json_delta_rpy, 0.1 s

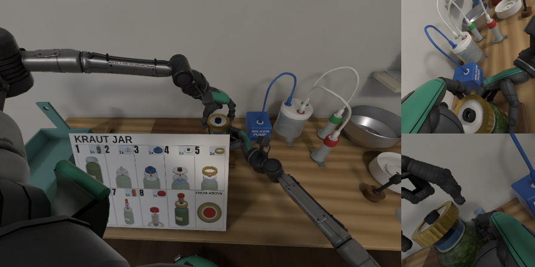R 495 209 109, -16 95 -27, 98 17 1, 79, tips 15 4 124, 21 98 125, 4 98 125, -12 97 122, -27 94 107. L 496 216 191, 0 1 -100, -84 55 1, 87, tips 15 5 124, 24 -97 125, 6 -98 125, -10 -40 66, -22 -40 59. Base. Head 30 42. Camera 103 42 575, 59 37 -72, 50 -87 -3

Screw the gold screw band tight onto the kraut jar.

{"right": {"grip": 0.67}, "left": {"position": {"x": 0.4, "y": -0.6, "z": 0.4}, "rotation": {"roll": 0.0, "pitch": 0.1, "yaw": 9.0}}}
